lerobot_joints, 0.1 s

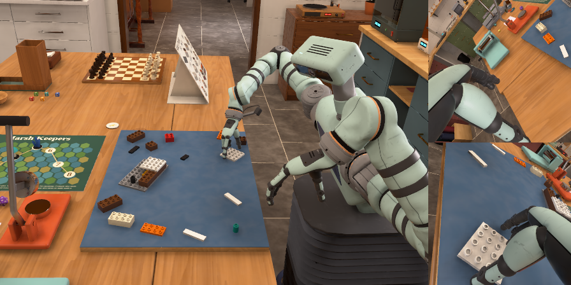R joints 89 101 -76 136 114 -43 16, 430 -198 34, -16 13 -98, 65 76 -1, 54, tips 13 -6 104, 12 85 105, 5 37 63. L joints -24 95 98 113 151 -130 74, 369 421 304, 0 0 -100, -100 0 0, 81, tips 13 10 103, 18 -89 104, 3 -90 105. Torso joints 94. Base. Camera 566 1036 775, -5 -87 -50, -100 4 3
{"right_j1.pos": 89.5, "right_j2.pos": 101.1, "right_j3.pos": -75.6, "right_j4.pos": 135.8, "right_j5.pos": 114.0, "right_j6.pos": -42.6, "right_j7.pos": 16.2, "right_grip.pos": 67, "right_thumb_x.pos": 13.0, "right_thumb_y.pos": -6.0, "right_thumb_z.pos": 104.5, "right_index_x.pos": 12.3, "right_index_y.pos": 84.9, "right_index_z.pos": 104.8, "right_middle_x.pos": 5.4, "right_middle_y.pos": 36.7, "right_middle_z.pos": 62.7, "left_j1.pos": -23.6, "left_j2.pos": 94.5, "left_j3.pos": 97.9, "left_j4.pos": 112.8, "left_j5.pos": 150.8, "left_j6.pos": -129.8, "left_j7.pos": 74.4, "left_grip.pos": 100, "left_thumb_x.pos": 12.7, "left_thumb_y.pos": 10.4, "left_thumb_z.pos": 103.3, "left_index_x.pos": 17.8, "left_index_y.pos": -89.1, "left_index_z.pos": 104.3, "left_middle_x.pos": 3.4, "left_middle_y.pos": -89.5, "left_middle_z.pos": 105.2, "t1.pos": 94.3, "forward.pos": 0.0, "left.pos": 0.0, "turn_left.pos": 0.0}

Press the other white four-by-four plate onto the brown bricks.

{"right_j1.pos": 88.3, "right_j2.pos": 100.5, "right_j3.pos": -76.1, "right_j4.pos": 135.7, "right_j5.pos": 111.9, "right_j6.pos": -41.4, "right_j7.pos": 16.3, "right_grip.pos": 67, "right_thumb_x.pos": 13.0, "right_thumb_y.pos": -6.1, "right_thumb_z.pos": 104.4, "right_index_x.pos": 12.3, "right_index_y.pos": 84.8, "right_index_z.pos": 104.8, "right_middle_x.pos": 5.4, "right_middle_y.pos": 36.7, "right_middle_z.pos": 62.8, "left_j1.pos": -23.6, "left_j2.pos": 94.5, "left_j3.pos": 97.9, "left_j4.pos": 112.8, "left_j5.pos": 150.8, "left_j6.pos": -129.8, "left_j7.pos": 74.3, "left_grip.pos": 100, "left_thumb_x.pos": 12.7, "left_thumb_y.pos": 10.4, "left_thumb_z.pos": 103.3, "left_index_x.pos": 17.8, "left_index_y.pos": -89.1, "left_index_z.pos": 104.3, "left_middle_x.pos": 3.4, "left_middle_y.pos": -89.5, "left_middle_z.pos": 105.2, "t1.pos": 94.4, "forward.pos": 0.1, "left.pos": 0.2, "turn_left.pos": 0.0}
